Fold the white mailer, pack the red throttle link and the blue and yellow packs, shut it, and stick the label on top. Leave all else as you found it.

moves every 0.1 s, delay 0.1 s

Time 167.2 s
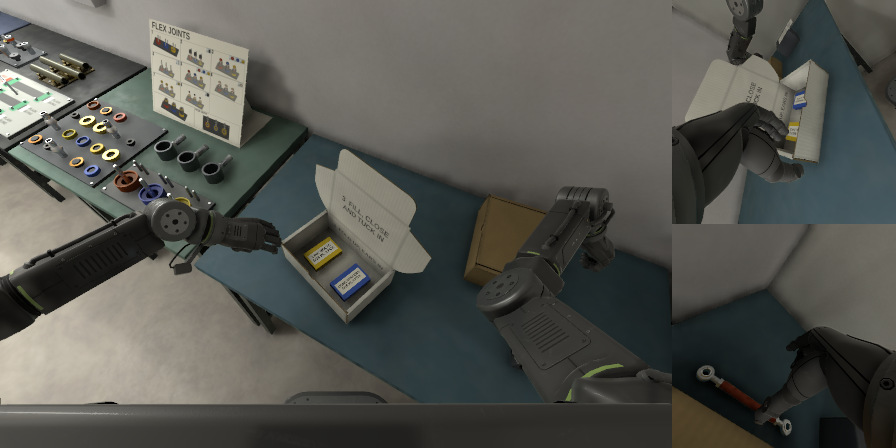C555 R643652332501600500591499458061t513489603i513588604m505537567r491534561l482531558e568602287 L460637333511596527401510505043t513489604i518433605m503433605r490432602l477431592e386582269 E500556

R500502499t500503501i500497501r500500497l501500497
R499515497t500505501i500496501
R498529496500500501500
R498535496t500504501i500496501m500500499r500500499
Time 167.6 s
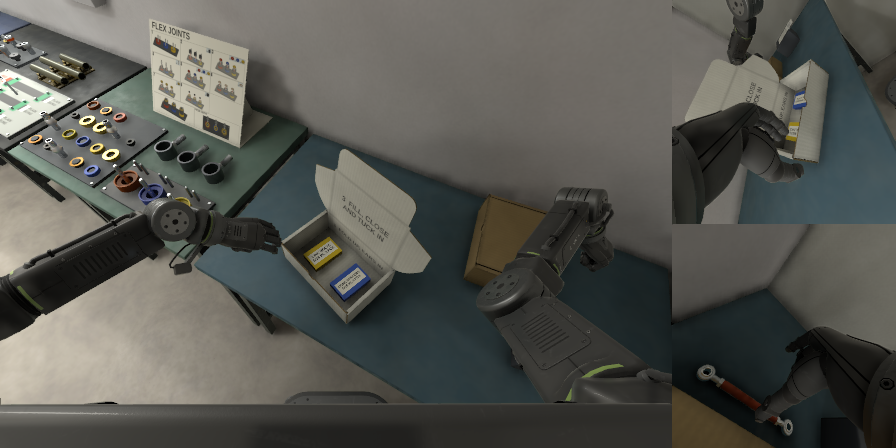C555 R643654332501600500591499458056t513492604i513585605m506536563r492533557l482532551e568603287 L460637333511596527401510505043t513489604i518433605m503433605r490432602l477431592e386582269 E500556

R499532497t500501500i500502499
R499524498
R500516498
R504508497
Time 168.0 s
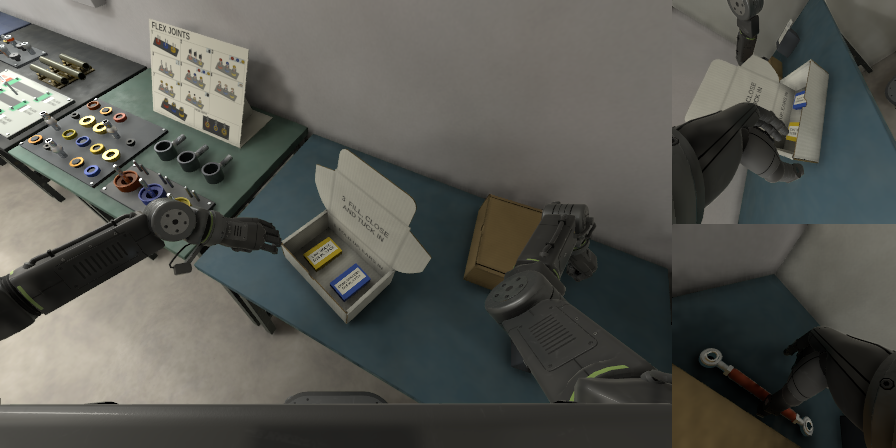C555 R642665331500600499591499458050t513495604i513580606m506536562r492533556l482532550e571602286 L460637333511596527401510505043t513489604i518433605m503433605r490432602l477431592e386582269 E500556

R509503495t500503500i500502499
R514501493t500504501i500501500
R516501492t500510502i500497501m500500499r500501498l500501499
R512501494t500515501i500491501m500500497r500500497l500500498
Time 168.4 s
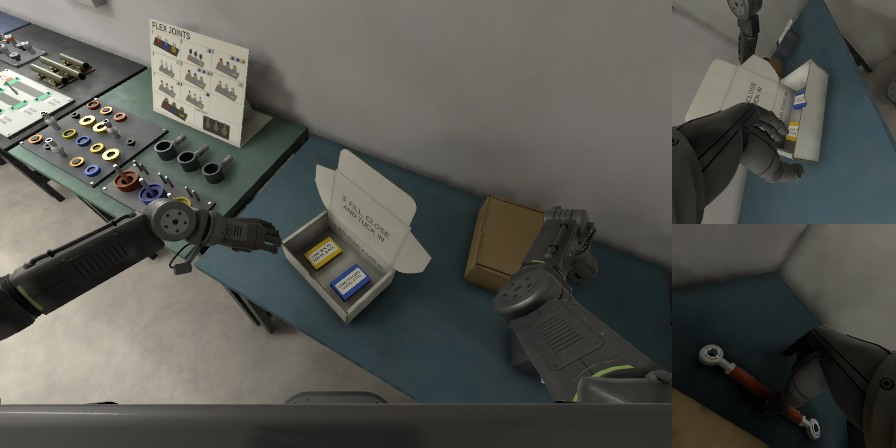C555 R645667330501600500591499458048t513496604i513578607m506536562r492533556l482532550e575601286 L460637333511596527401510505043t513489604i518433605m503433605r490432602l477431592e386582269 E500556

Rt500516501i500490501
Rm500500497r500500498l501500498
Rt500508500i500495500m500500497r500500498l501500498
Rr500500498
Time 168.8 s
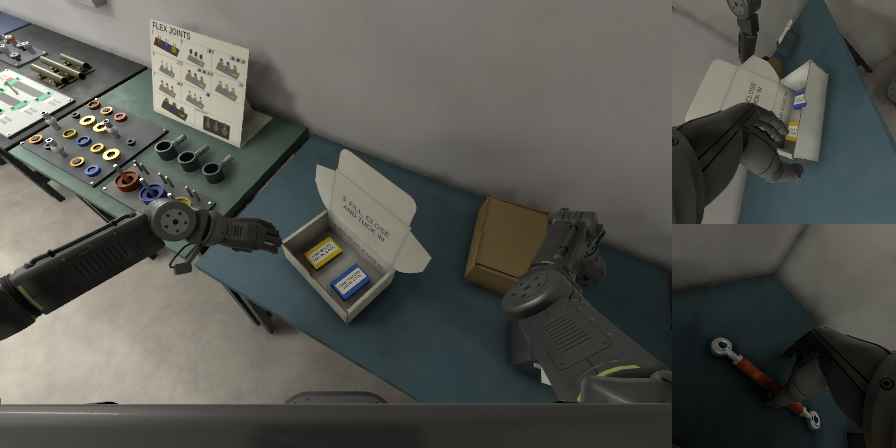C555 R648667329501600500591499458033t513508606i513571608m506536559r492533553l482533548e577601286 L460637333511596527401510505043t513489604i518433605m503433605r490432602l477431592e386582270 E500556

Rm500500497r500500498l500500498
Rr500500498
Rm500500497r500500498l500500498
Rr500501498l500501498
R498502499m500501498
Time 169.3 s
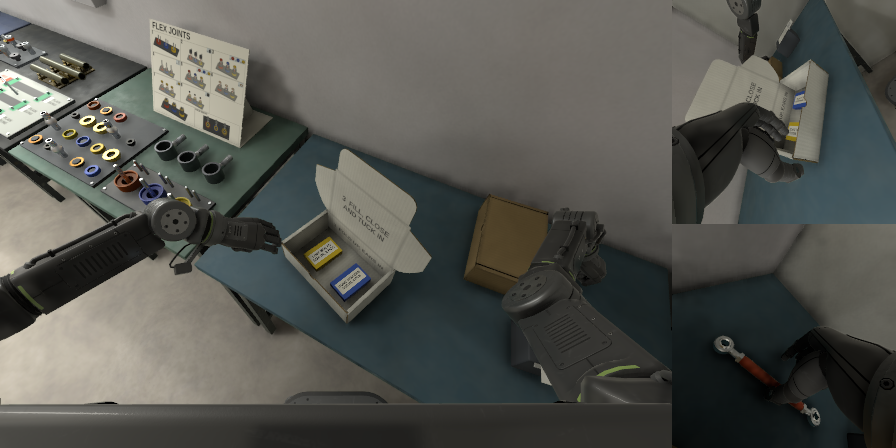C555 R648667329501600500591499458029t513511606i512570608m506536554r492533550l482533545e577601286 L460637333511596527401510505043t513489604i518433605m503433605r490432602l477431592e386582270 E500556

R497502499r500501499
R496502500m500501499r500501499l500501499
R496502500
R495502501
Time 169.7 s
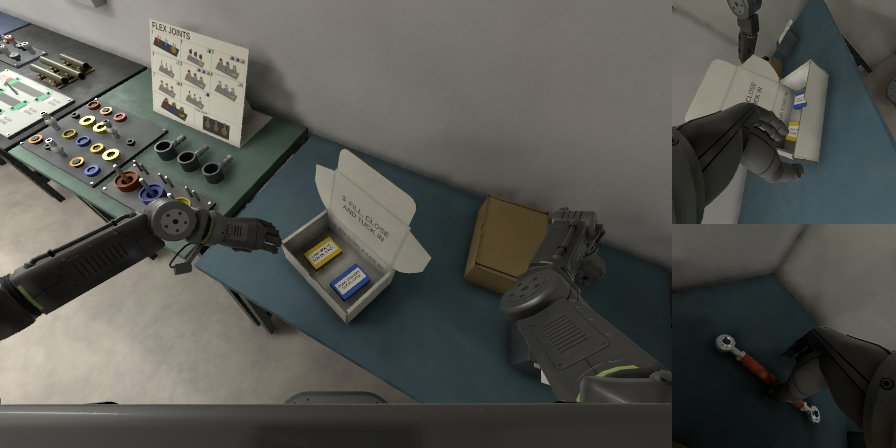C555 R648667329501600500591499458027t513514606i512570608m506537553r492535548l482534543e576601285 L460637333511596527401510505043t513489604i518433605m503433605r490432602l477431592e386582270 E500556

R494502501r499501499
R492502502
R491501503
R490501503
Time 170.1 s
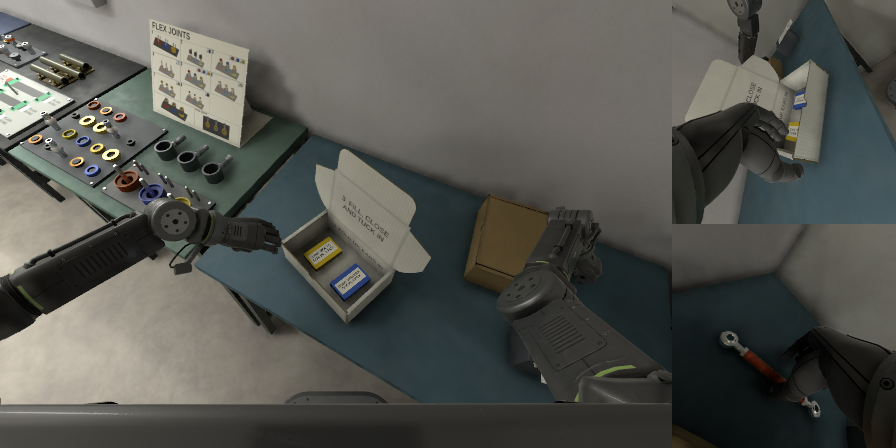C555 R646667330501600500591499458025t513516606i512570608m506538552r491536547l482535543e575601286 L460637333511596527401510505043t513489604i518433605m503433605r490432602l477431592e386582270 E500556

R489501504
R488501504
R491501503
hold
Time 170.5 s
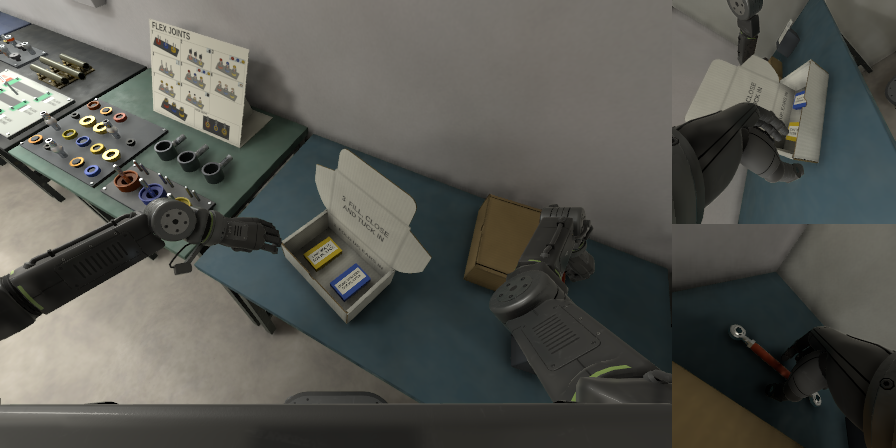C555 R642667332501600500591499458025t513515606i512569608m506538552r491536547l482535543e573602286 L460637333511596527401510505043t513489604i518433605m503433605r490432602l477431592e386582270 E500556

hold
hold
R502497496500501500500
R506494494500502500500
R508492493
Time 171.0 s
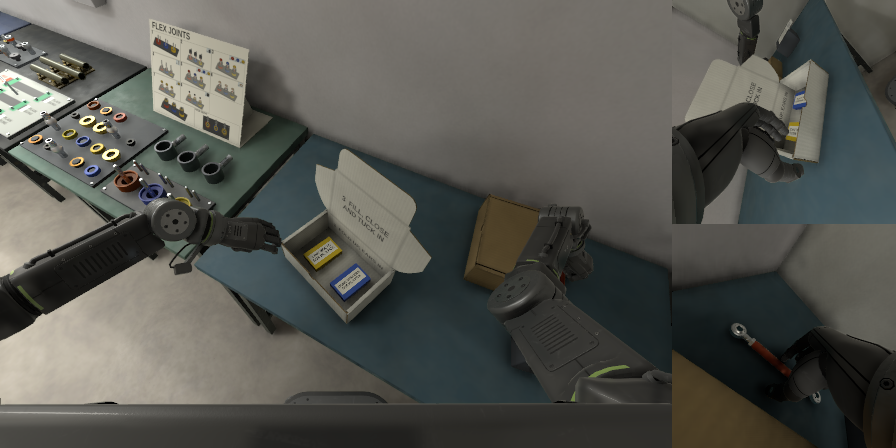C555 R642666331501600500590499457025t513515606i513567608m506538552r491536547l482535543e572602286 L460637333511596527401510505043t513489604i518433605m503433605r490432602l477431592e386582269 E500556

R507493494
R503495495500501500500t500484497i500514497m500499510r500498508l500498507
R501497497t500488494i500509491
Rt500497487i500500485
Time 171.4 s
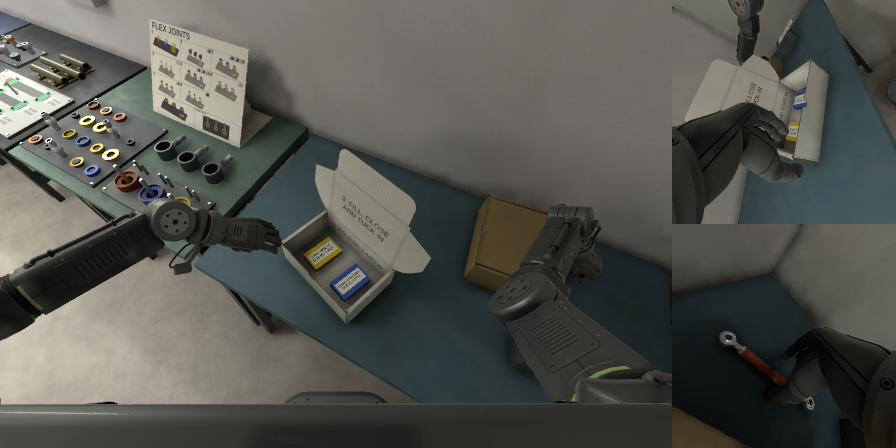C555 R644664330501600500590499456035t513507605i513574606m506536558r491534551l482533546e572602285 L460637333511596527401510505043t513489604i518433605m503433605r490432602l477431592e386582269 E500556

Rt500506487i500493486
Rt500509491i501492492l501500501
Rt500510496i501490498
Rt501507499i501495500
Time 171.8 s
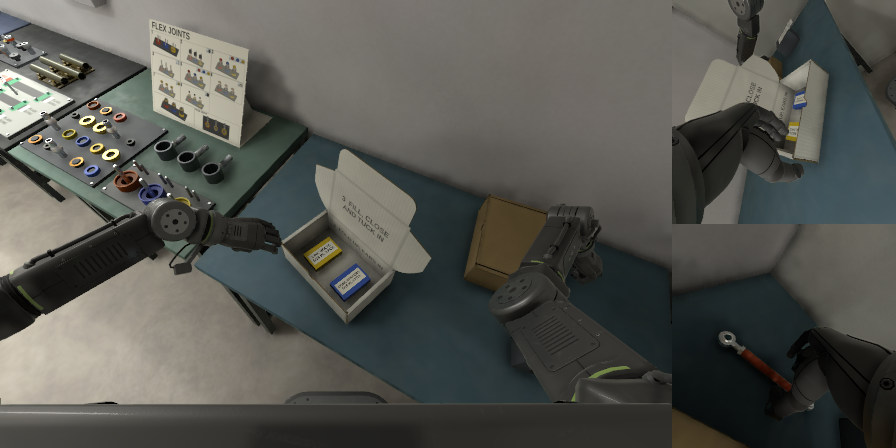C555 R644664330501600500590499456026t513512591i513566591m506537562r491534555l482533550e572602285 L460637333511596527401510505043t513489604i518433605m503433605r490432602l477431592e386582269 E500556

Ri501495500
Rt500501500
hold
Rt500501500i500499500
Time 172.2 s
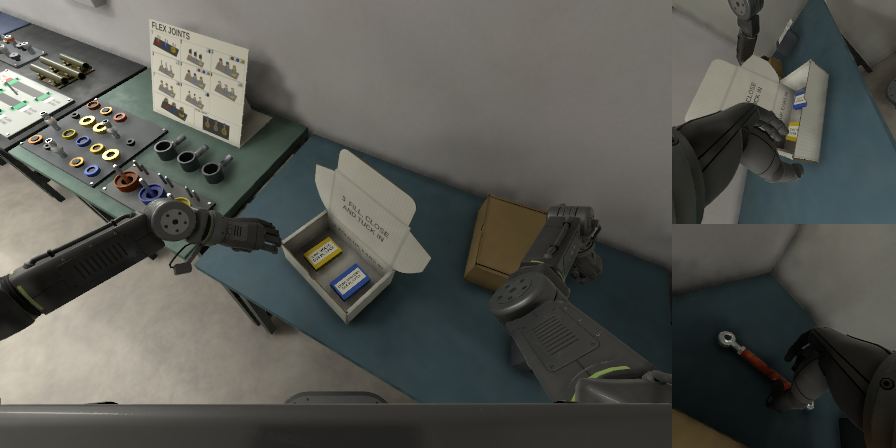C555 R644664330501600500590499456017t514518591i514559591m506537562r491534555l482533550e572602285 L460637333511596527401510505043t513489604i518433605m503433605r490432602l477431592e386582269 E500556

Ri500498500
Rt500504499i500494499m500500498r500500499l500500499
Rt500501500i499500500m499500500r501500500l500501500
Rt500501500i500502500r500500501l500501500
Rm500500501r500500501l500500501
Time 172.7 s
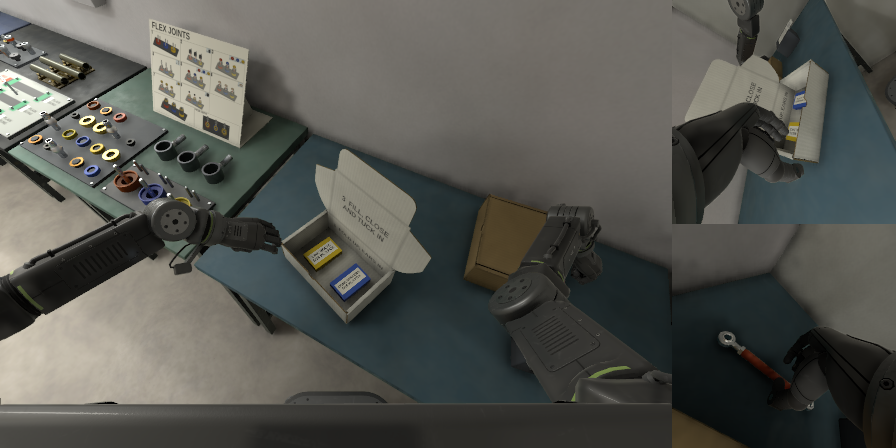C555 R644664330501600500590499456013t514520590i514556591m505537561r492534555l482533550e572602285 L460637333511596527401510505043t513489604i518433605m503433605r490432602l477431592e386582269 E500556

hold
hold
R500507499500499500500
R500514499
R500517499
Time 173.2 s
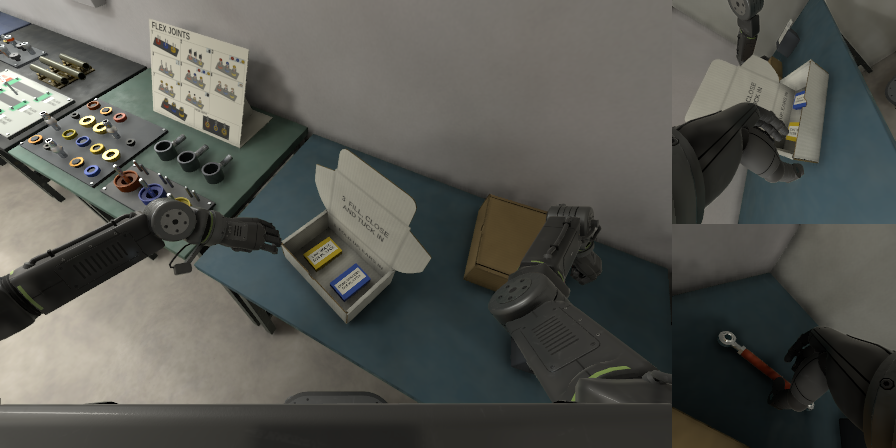C555 R644665330501600500590499456014t514521590i514559591m505537562r492534556l482533550e573602285 L460637333511596527401510505043t513489604i518433605m503433605r490432602l477431592e386582269 E500556

R501514499
R500509499
R500504499
R500501499
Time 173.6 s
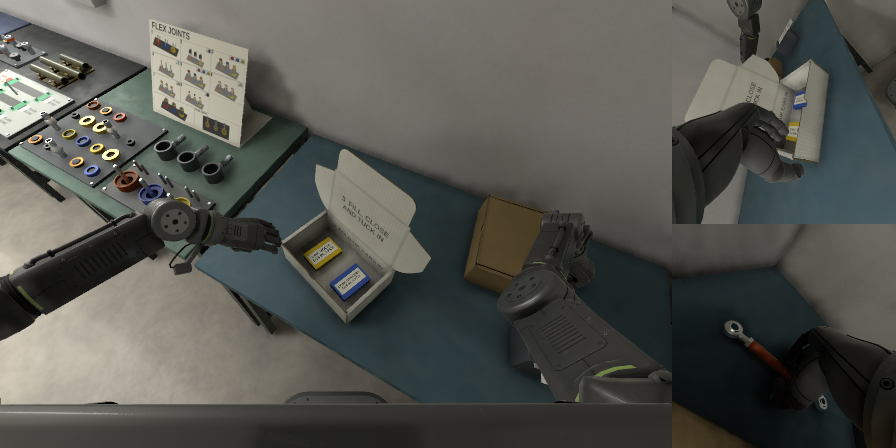C555 R644671330501600499590499457014t514521590i514559591m505537562r492534556l482533550e575601285 L460637333511596527401510505043t513489604i518433605m503433605r490432602l477431592e386582269 E500556

hold
hold
hold
Rt501505500i500496501
hold
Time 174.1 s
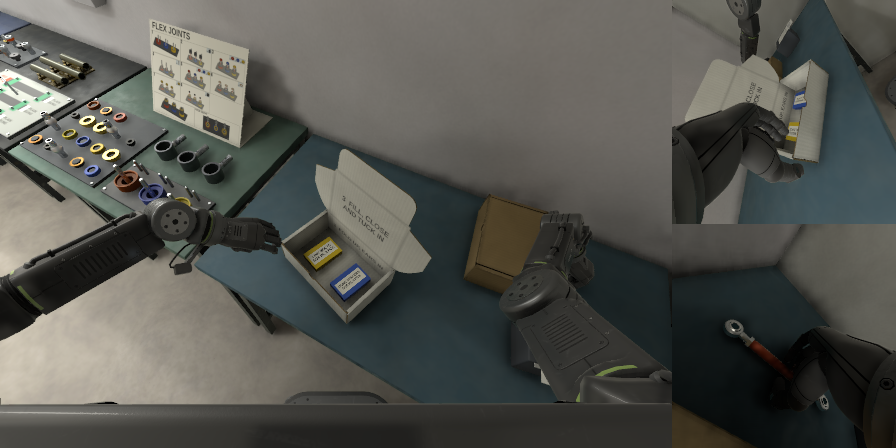C555 R644671330501600500590499456014t514521590i514558591m505537562r492534556l482533550e576601286 L460637333511596527401510505043t513489604i518433605m503433605r490432602l477431592e386582269 E500556

Ri500496500
Ri500495500
Rt500501500
Rt500501500i501496500
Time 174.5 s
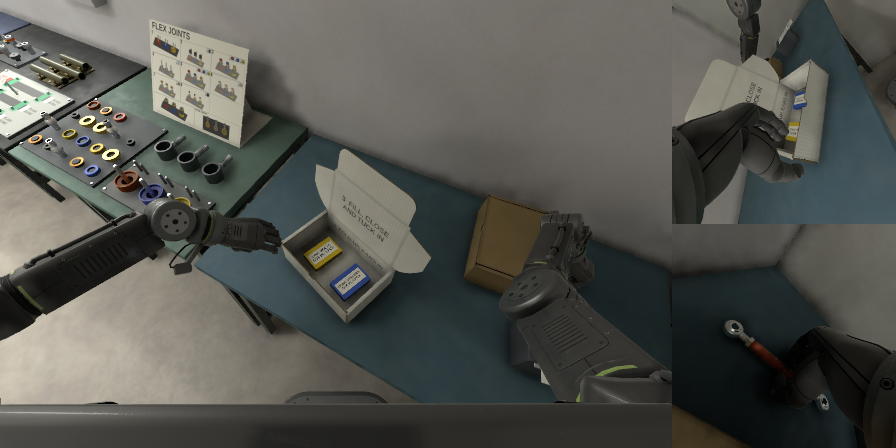C555 R645671330501600500590499456006t515526590i515553591m505537562r492534556l482533550e576601286 L460637333511596527401510505043t513489604i518433605m503433605r490432602l477431592e386582269 E500556

Rt500502500i501496500
Rt500503501i500496501
Ri500496501
Rt500500499i500499499l500500499
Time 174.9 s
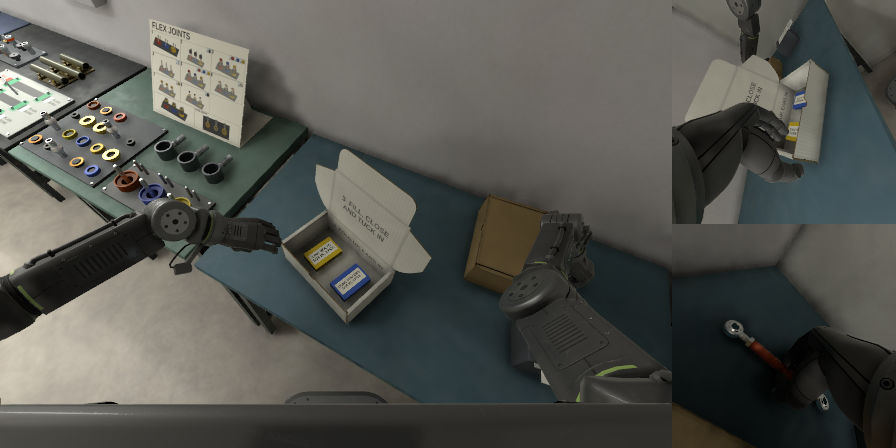C555 R645671330501600500590499457003t515527591i515549592m505537562r492534556l482533550e576601286 L460637333511596527401510505043t513489604i518433605m503433605r490432602l477431592e386582269 E500556

Rt501503498i501497498m500500498r500500498l501500498
Rt501505497i501495497m500500497
Rr500500497l501500498
Rt500507498i501494498m500500497l501500498
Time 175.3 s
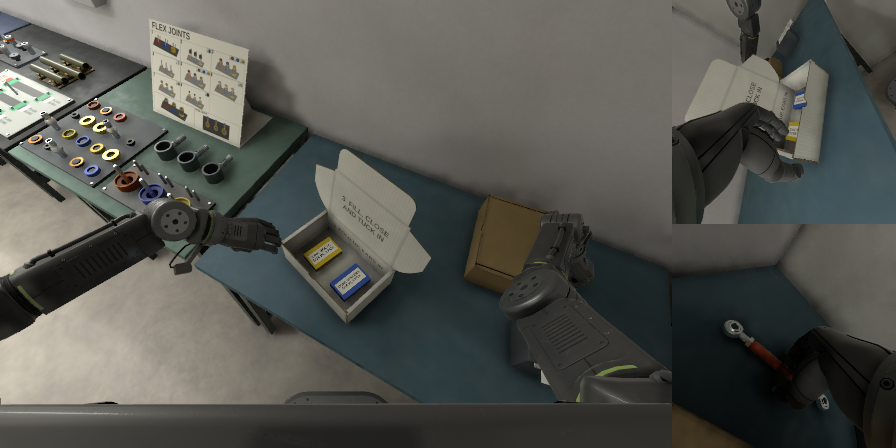C555 R644671330501600500590499456002t515527590i516548591m505537560r492534554l482533549e576601286 L460637333511596527401510505043t513489604i518433605m503433605r490432602l477431592e386582269 E500556

Rr500500498
Rm500500497r500500498l500500498
Ri501494497r500500498l500500498
hold
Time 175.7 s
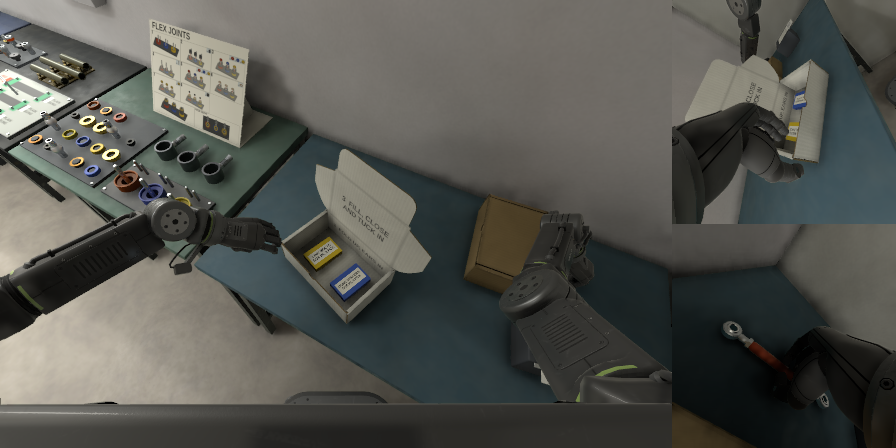C555 R644671330501600500590499456001t514528590i516548591m505537557r492533551l482533546e576601286 L460637333511596527401510505043t513489604i518433605m503433605r490432602l477431592e386582269 E500556

R500498499t501506497m500500498r500500498l500500498
R500494499
R500488499
R499482499m500501498r500501499l500501499
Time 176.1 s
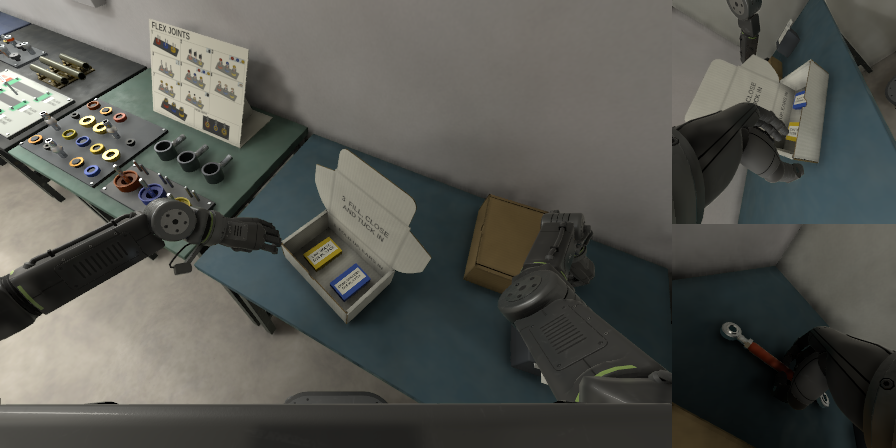C555 R644670330501600500590499456001t514528590i516548591m505537555r492533549l482533544e575601285 L460637333511596527401510505043t513489604i518433605m503433605r490432602l477431592e386582269 E500556

R499472499
R499460499
R500461498r500501499l500501499
R500475498
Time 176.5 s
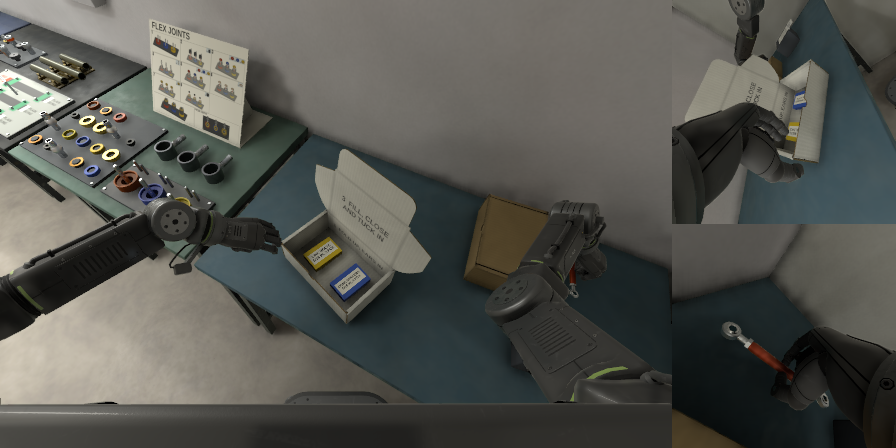C555 R644659330501600500590499457002t515528590i516548591m505538553r492534548l482534543e571603285 L460637333511596527401510505043t513489604i518433605m503433605r490432602l477431592e386582269 E500556

R500490499
hold
Rr499501499
hold
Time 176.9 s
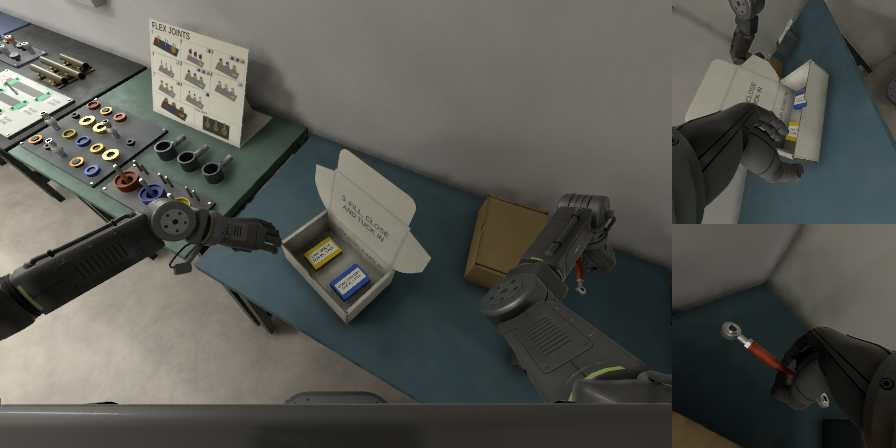C555 R644655330501600500590499457002t515528590i516548591m505538553r492535548l482535543e569603285 L460637333511596527401510505043t513489604i518433605m503433605r490432602l477431592e386582269 E500556

R499495499500496500500
R497487499500489500500
R494482499500482500500
R490480499500479500500
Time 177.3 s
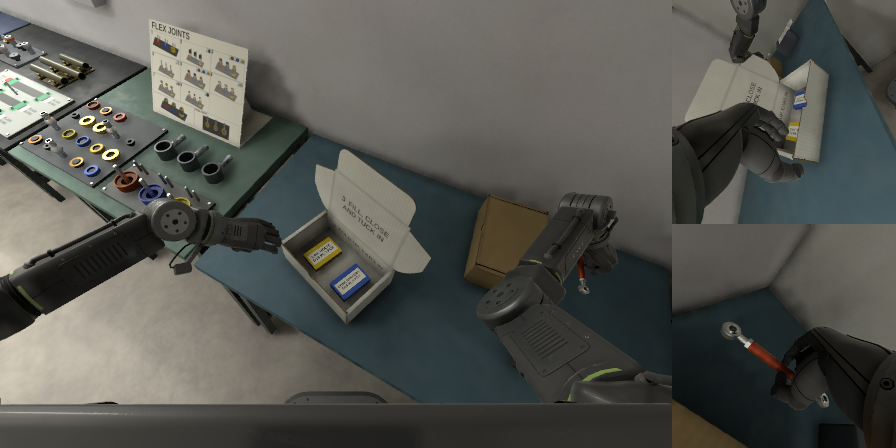C555 R644652330501600499593499464002t515528590i516548591m505538553r491536547l482535543e568604284 L460637333511596527401510505043t513489604i518433605m503433605r490432602l477431592e386582269 E500556

R486483500500479500500
R483485500500479500500
R481488501500479500500
R480490501500479500500
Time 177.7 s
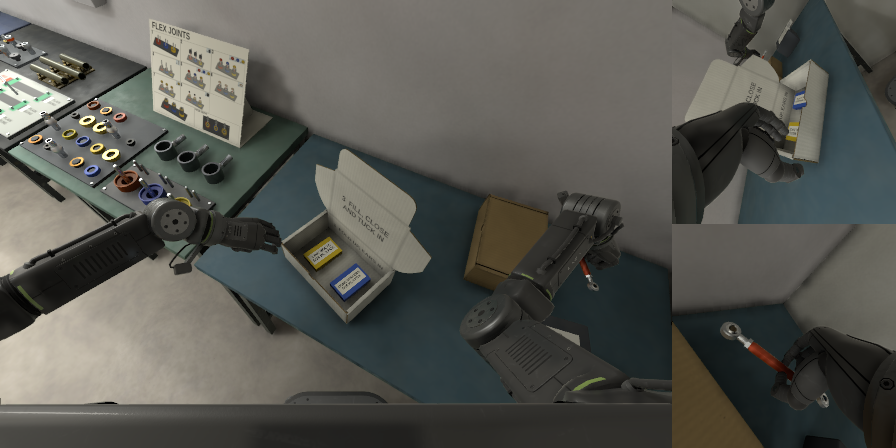C555 R639647330501600500599499490002t515528590i516548591m505538553r491536547l482535543e562609279 L460637333511596527401510505043t513489604i518433605m503433605r490432602l477431592e386582269 E500556

R480491501500479500500
R479492500500478500500
R479491501501478500500
R479492501501479501500
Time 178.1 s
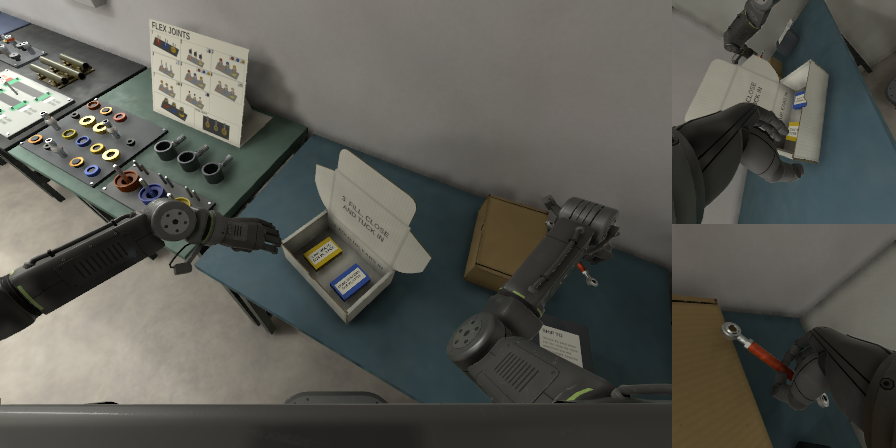C555 R631643331501600500599499517002t515528590i516548591m505538553r491536547l482535543e557613273 L460637333511596527401510505043t513489604i518433605m503433605r490432602l477431592e386582269 E500556

R480491501500479501500e499508482
R481490500500479500500e505508480
R485491500500483500500e507506482
R491494500500490500500e506503489
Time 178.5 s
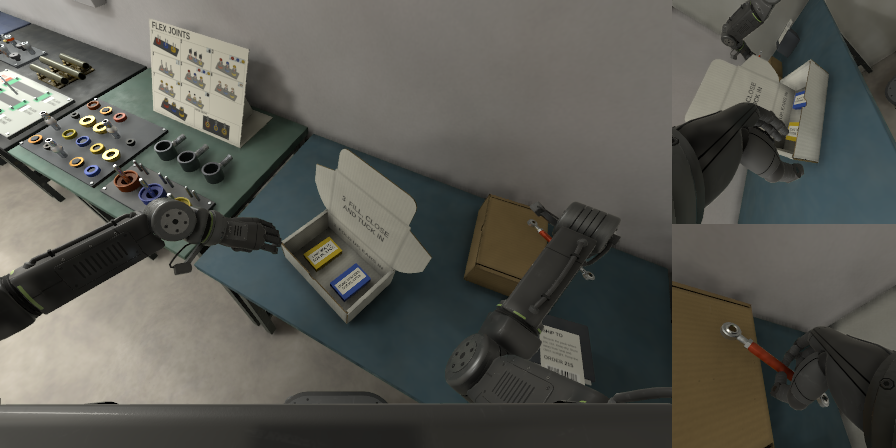C555 R624640332501600500591499542002t515528590i516548591m505538553r491536547l482535543e556616267 L460637333511596527401510505043t513489604i518433605m503433605r490432602l477431592e386582269 E500556

R497497499500496501500
hold
hold
hold
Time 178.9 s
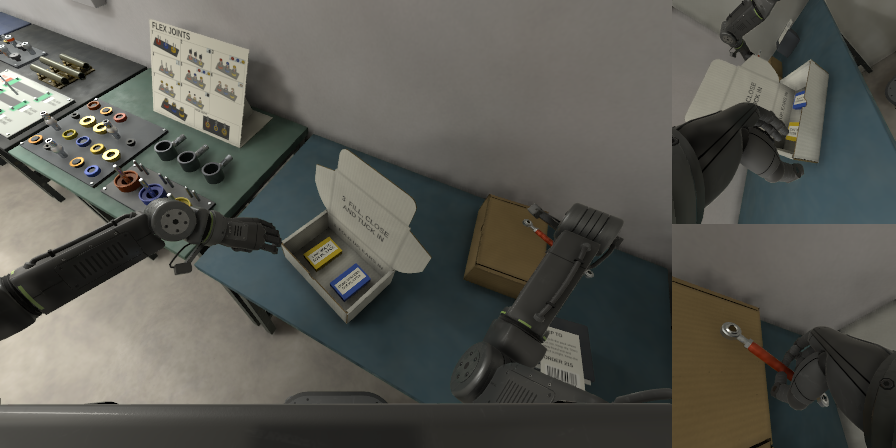C555 R622639332501600500588499547002t515528590i516548591m505538553r491536547l482535543e557617264 L460637333511596527401510505043t513489604i518433605m503433605r490432602l477431592e386582270 E500556

B500502497
B500509489
B501519477
B501530464
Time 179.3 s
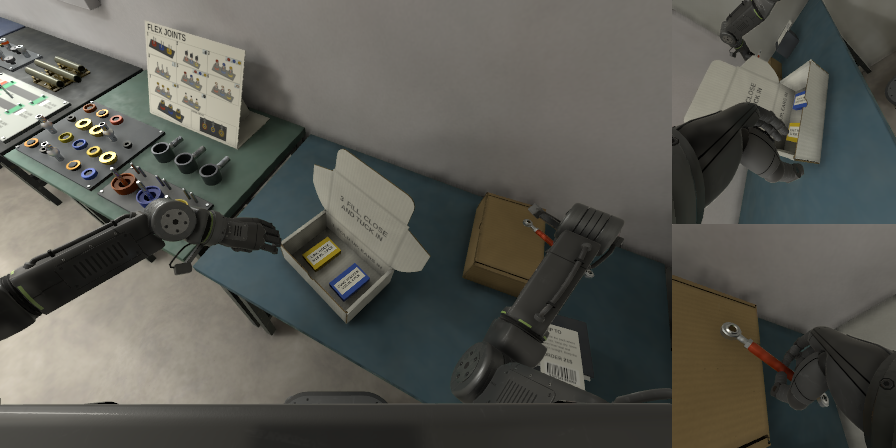C555 R622640332500600500588500547002t515528590i516548591m505538553r491536547l482535543e556617264 L459637333511596527401510505043t513489604i518433605m503433605r490432602l477431592e385582268 E500556

B502539453
B502546443
R498499499 B503552435
R500500500 B504557429
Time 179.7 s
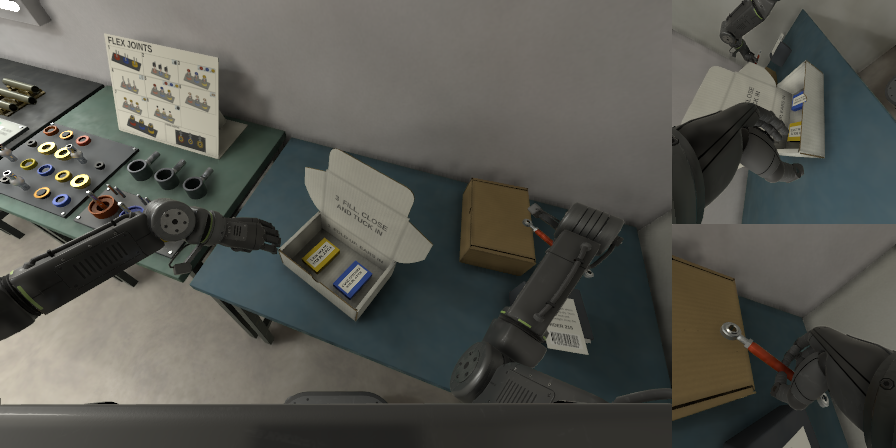C555 R622639332501600500588499547002t515528590i516548591m505538553r491536547l482535543e559617266 L459637334511596527401510505043t513489604i518433605m503433605r490432602l477431592e387582267 E500556

B505561425
B505562424
B505562424
B505560426
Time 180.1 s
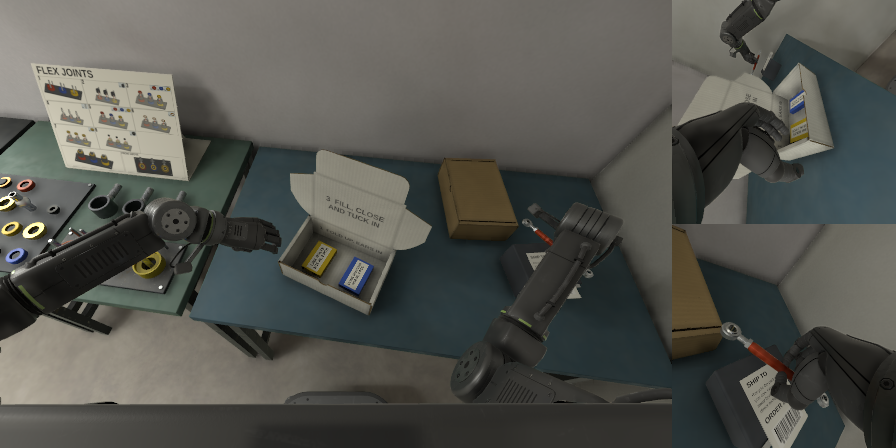C555 R623639332501600500588499547002t515528590i516548591m505538553r491536547l482535543e559617266 L460637334511596527401510505043t513489604i518433605m503433605r490432602l477431592e388582267 E500556

B504556430
B503550437
B503544445
B502536455
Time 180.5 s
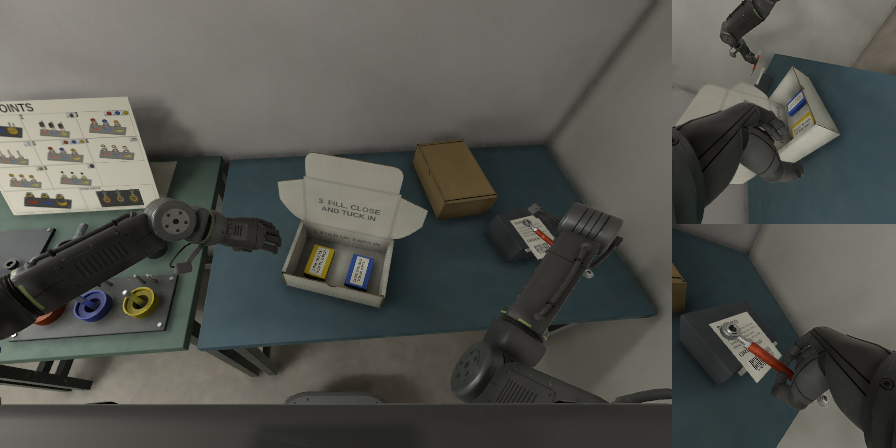C555 R623639332501600500588499547002t515528590i516548591m505538553r491536547l482535543e560617265 L460637334511596527401510505043t513489604i518433605m503433605r490432602l477431592e388582267 E500556

B501527466
B500518478
Rt502506498
hold
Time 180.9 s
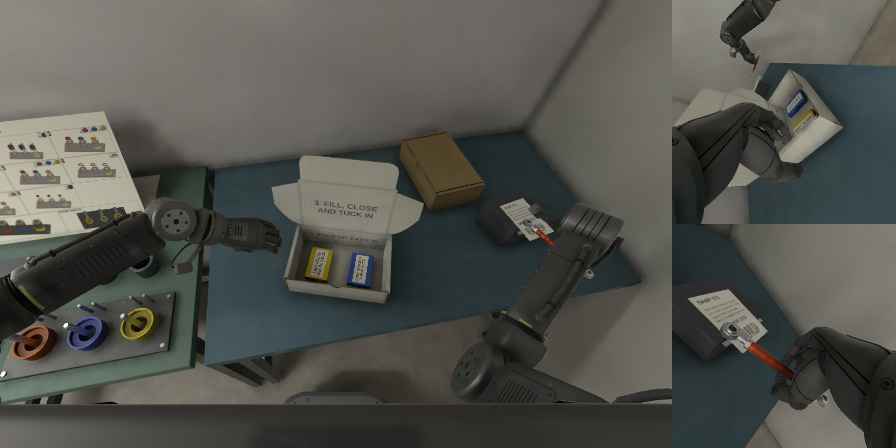C555 R623639332501600500588499547002t515528590i516548591m505538553r491536547l482535543e559617264 L460637333511596527401510505043t513489604i518433605m503433605r490432602l477431592e387582269 E500556

hold
hold
hold
hold
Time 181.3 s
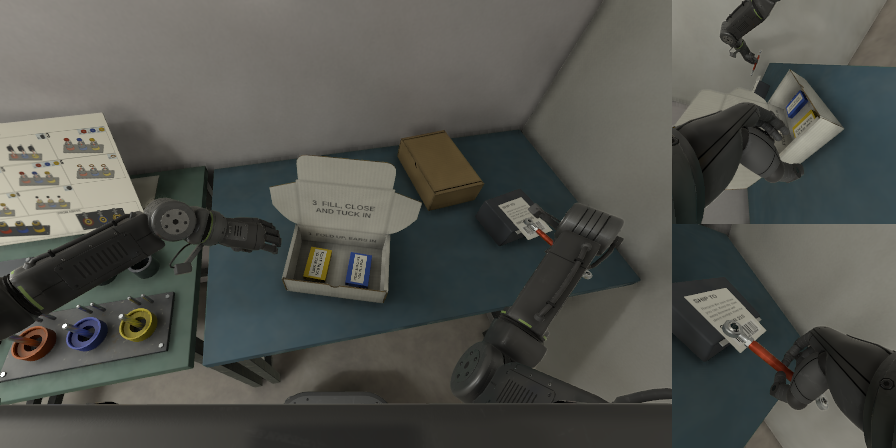C555 R622640332501600500588499547002t515528590i516548591m505538553r491536547l482535543e556617264 L459637333511596527401510505043t513489604i518433605m503433605r490432602l477431592e385582269 E500556

R477494500502493500500
R457492502503485500500e490507476
R441494502504480500500e493510463
R436500501503479499500e499509459
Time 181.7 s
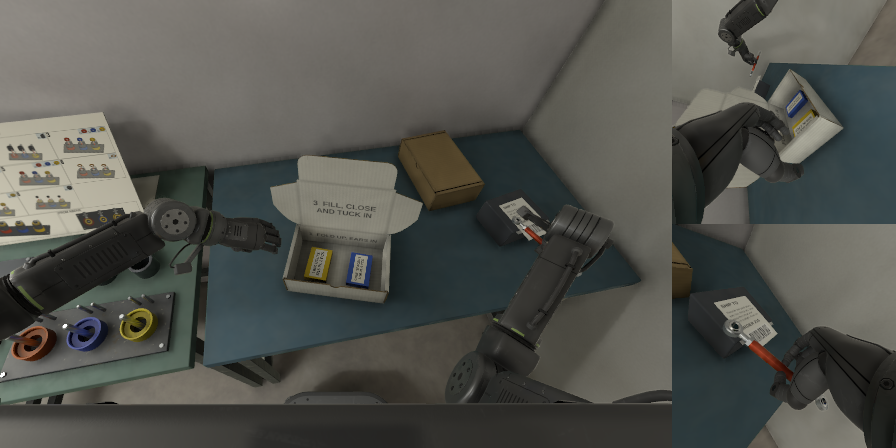C555 R613638333501600503582498556002t516528590i516548591m505538553r491536547l482535543e554618260 L460637333511596527401510505043t513489604i518433605m503433605r490432602l477431592e386582269 E500556

R434505499503480500500e502507460
R434507499502481500500e498504466
R435507498501482500500e499502471
R434507498501482500500e499501476
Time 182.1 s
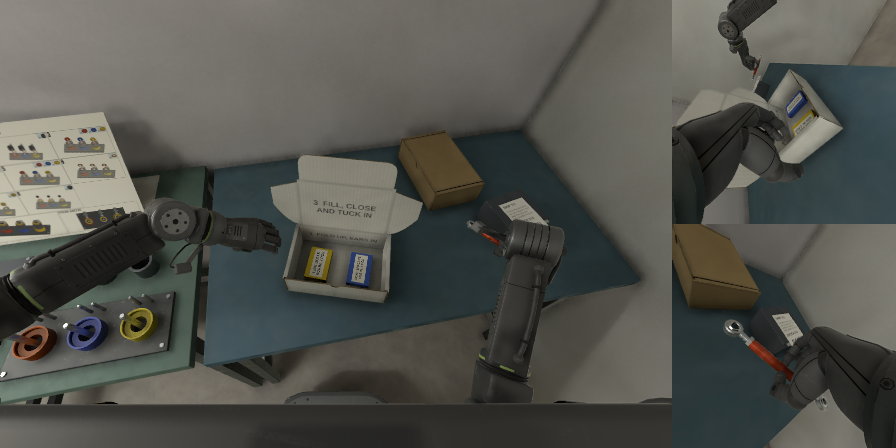C555 R590639334502600506566494574002t516528590i516548591m505538553r491536547l482535543e554621247 L460637333511596527401510505043t513489604i518433605m503433605r490432602l477431592e386582270 E500556

R434507497500483501500e494501480
R434507496500484501500e490500485
R434505497499485500500e496500490
R435505497499485500500e496500494
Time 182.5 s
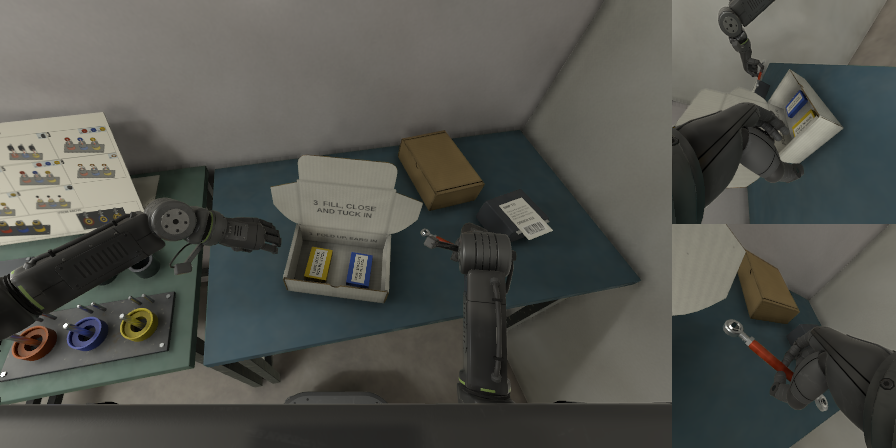C555 R566642334501600506550494586002t516528590i516548591m505538553r491536547l482535543e551621239 L460637333511596527401510505043t513489604i518433605m503433605r490432602l477431592e386582270 E500556

R435504497499486500500e499500499
R435503497499487501500e498500504
R435502498498488500500e494500509
R435501499498488500500e494500515
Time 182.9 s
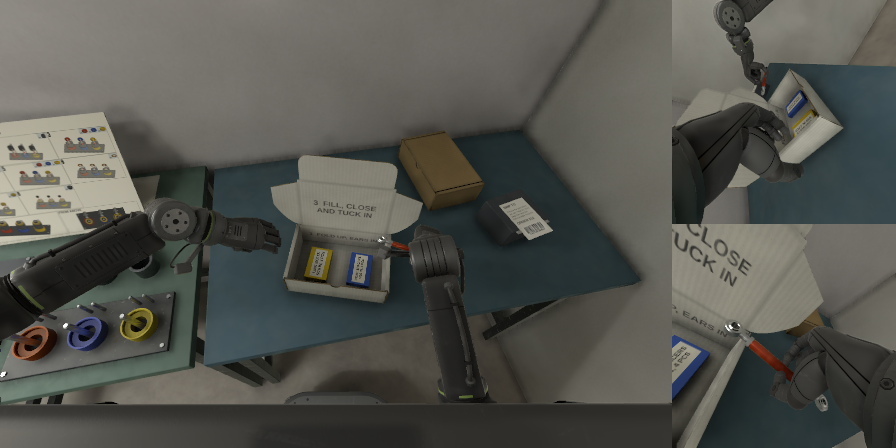C555 R543643333501600505535495594002t516528590i516548591m505538553r491536547l482535543e550621238 L460637334511596527401510505043t513489604i518433605m503433605r490432602l477431592e386582270 E500556

R434501501498489500500e491499519
R435501502498490501500e488498523
R435504504498491501500e485497525
R439510505498492501500e487497527
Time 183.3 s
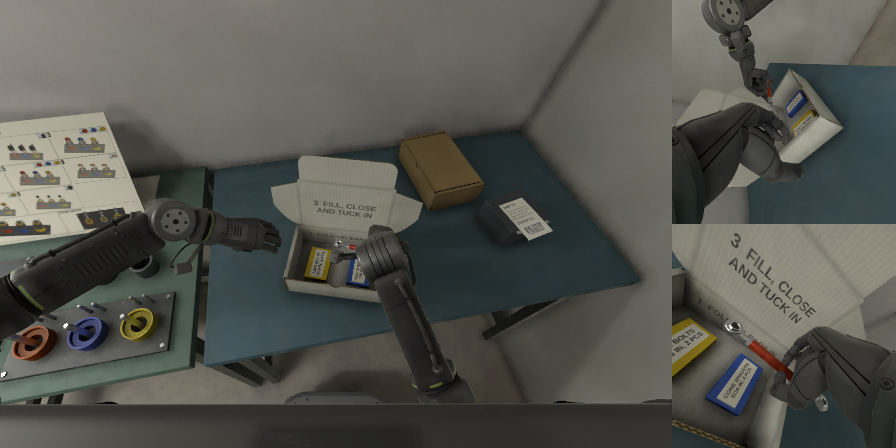C555 R519644334501600503522497597002t516528590i516548591m505538553r491536547l482535543e547621244 L460637334511596527401510505043t513489604i518433605m503433605r490432602l477431592e386582270 E500556

R455528504499494500500e500497524
R474544503499496500500e511498519
R491551501e513499510
R499546500500499501500t500504498i501495497e508500504
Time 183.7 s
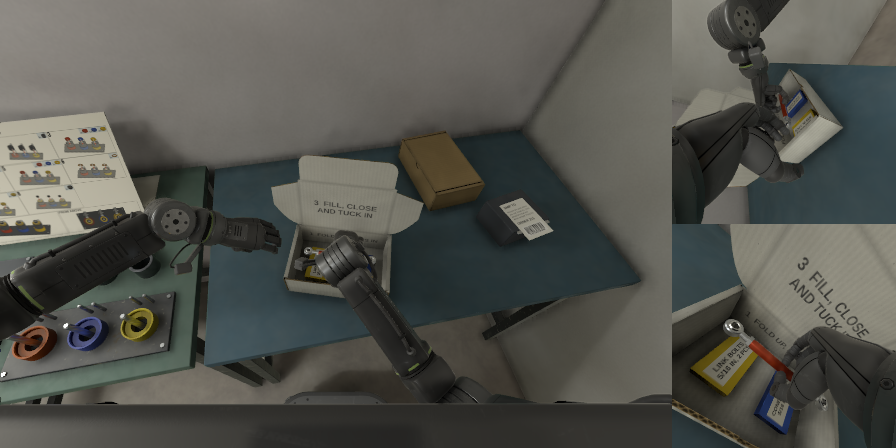C555 R504655336501600501516499599002t516528590i516548591m505538553r491536547l482535543e546620252 L460637333511596527401510505043t513489604i518433605m503433605r490432602l477431592e387582270 E500556

R502532499t500501499i500498499
R501518499t500499500i500501500
Rt500499500
Rt500499500i500502500
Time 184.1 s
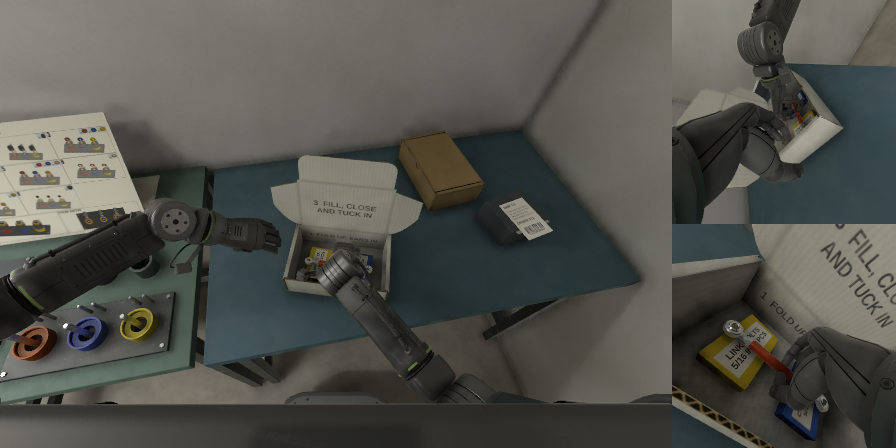C555 R503666336501600501515499599004t515527590i516549592m505538553r491536547l482535543e548620253 L460637333511596527401510505043t513489604i518433605m503433605r490432602l477431592e386582270 E500556

Rt500498500i500502500
Rt500494500i499507500m500500501r500499501l500500501
Ri499507500m500499505r500498503
Rt499497500m500500505r500499505l500499503
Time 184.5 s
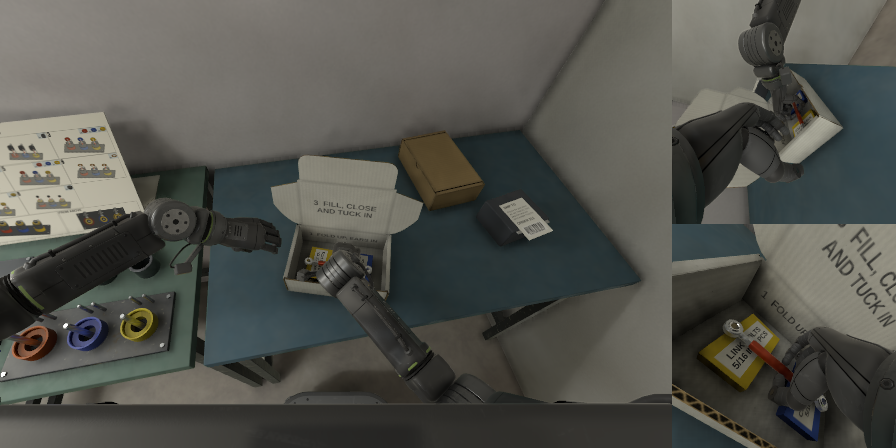C555 R503666336500600501515499599011t515522590i515554592m505538554r491535548l481535543e548620253 L460637333511596527401510505043t513489604i518433605m503433605r490432602l477431592e386582270 E500556

Rm500500505l501497504
Ri499501500m500500505r500500502l501499505
Rr500500502
hold
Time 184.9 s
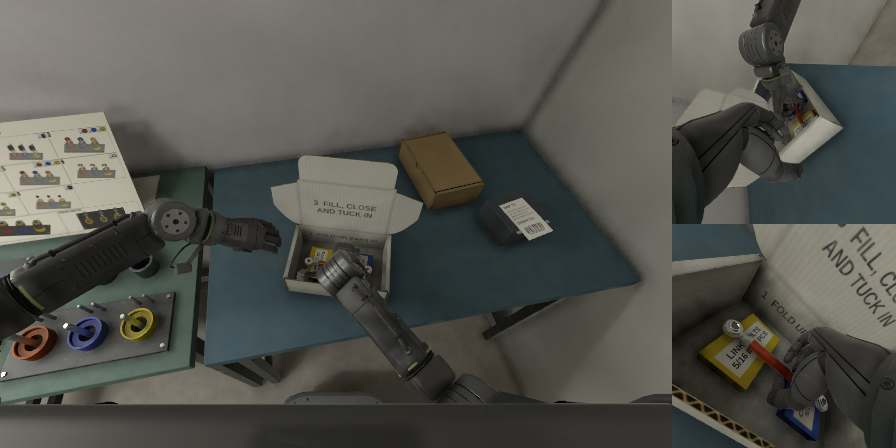C555 R503666336500600501515499599014t514521590i514557592m505537561r491534552l482533548e548620253 L460637333511596527401510505043t513489604i518433605m503433605r490432602l477431592e386582270 E500556

Rr500500502l500500501
R502499499
Rr500500502l500500501
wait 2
R501488499
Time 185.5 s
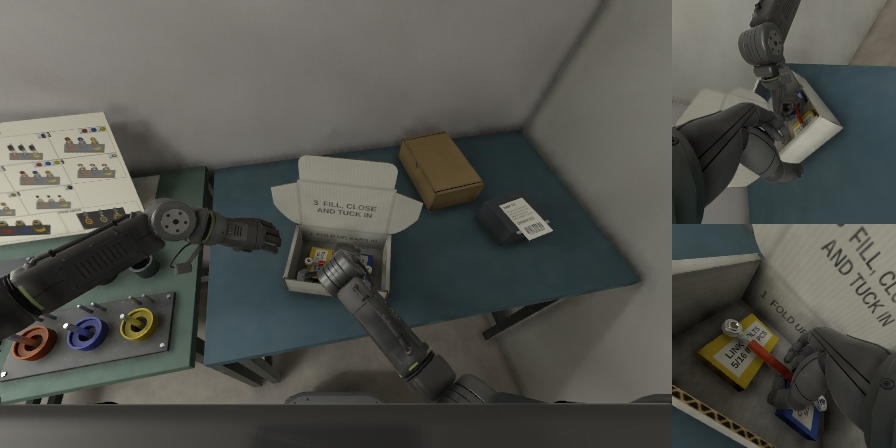C555 R504666336500600501515499599014t514521590i514557592m505537562r491534555l482533550e548620253 L460637333511596527401510505043t513489604i518433605m503433605r490432602l477431592e386582270 E500556

R501474499
R501458499
R501451499
R501463499
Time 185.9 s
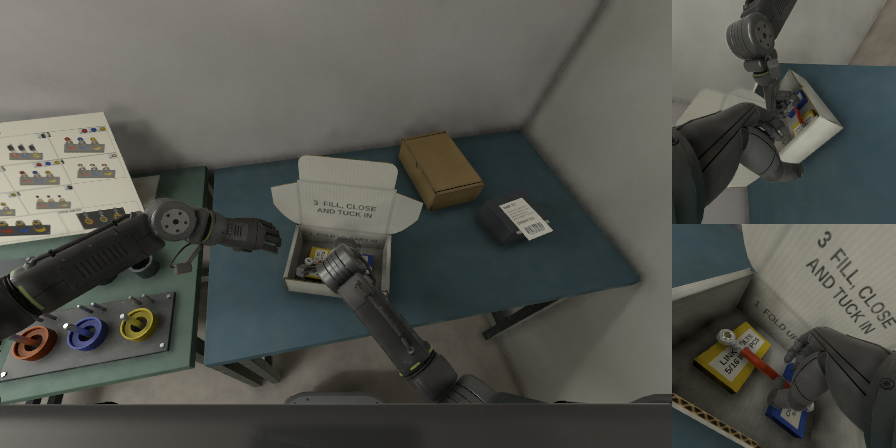C555 R504658336500600501515499599014t514521590i514557592m505537562r491534555l482533550e548620253 L460637333511596527401510505043t513489604i518433605m503433605r490432602l477431592e386582270 E500556

R501481499
hold
hold
hold
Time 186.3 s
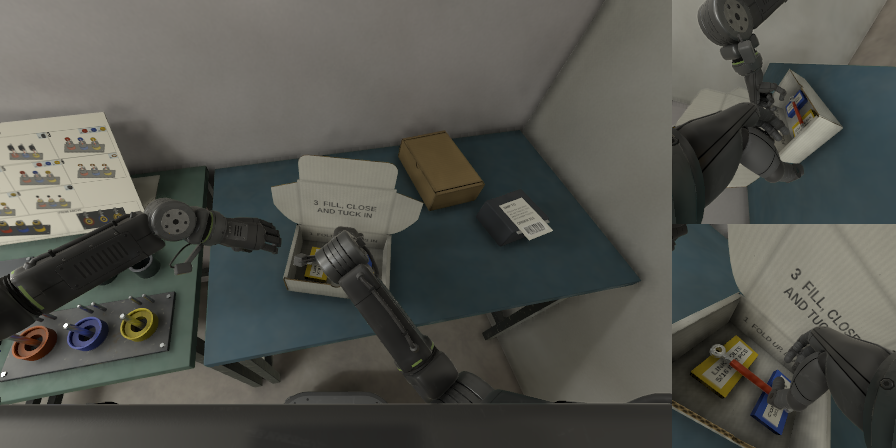C555 R504649336500600501515499599014t514521590i514557592m505537562r491534555l482533550e547620254 L460637333511596527401510505043t513489604i518433605m503433605r490432602l477431592e386582270 E500556

Rt500500501i500501502m500500501
Rt500495507i499508508m499500510r500500503l501499501
Rt500484513i501519513m498509528r500501521l501497511
Rt500476512i502525510m498535539r498523542l499508532
Rt500475505i503519504m499546531r497550541l494535538
